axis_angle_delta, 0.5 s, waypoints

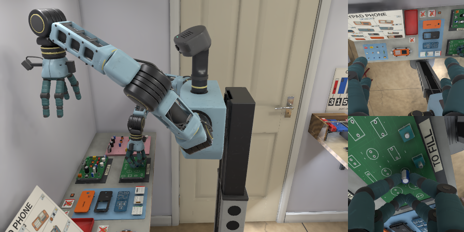R 356 -133 37, 6 20 -98, -93 37 2, 8, tips 18 -13 131, 19 11 131, -19 4 131, -19 -7 131. L 454 296 534, 0 0 -100, 0 -100 0, 112, tips 19 66 131, 19 -66 131, -19 -66 131, -19 66 131. Base. Camera 103 998 813, 4 -91 -41, -100 -5 0

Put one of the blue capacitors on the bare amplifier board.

right position: 0.0 0.0 -0.6; gripper: 0.0; thumb: 0.0 0.7 -0.2; index: 0.0 -1.1 -0.5; middle: 0.0 -1.0 -0.5; ring: 0.0 0.9 -0.4
left position: 0.0 0.0 0.0; rotation: 0.02 -1.00 0.05 0.1
base: 0.1 0.0 0.1
